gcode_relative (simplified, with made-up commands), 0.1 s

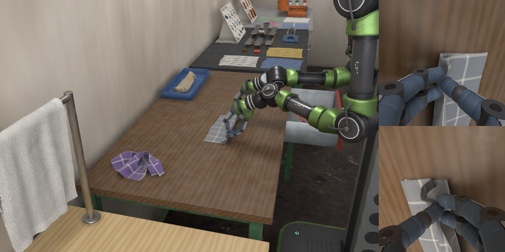R 470 -166 889, 41 0 -91, -90 14 -41, 0, tips 0 -7 145, 12 5 146, -12 5 147. L 470 47 888, 41 0 -91, 91 -1 41, 0, tips 0 6 145, 12 -6 147, -12 -5 147. Base. Camera 223 1368 1585, 27 -85 -45, -96 -29 -3

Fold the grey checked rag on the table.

T1 G91 G1 X-6.0 Y0.0 Z-4.5 A0.0 B-0.4 C0.0 S0.0
T2 G91 G1 X-6.3 Y-0.7 Z-3.8 A-0.4 B-0.8 C0.0 S0.0
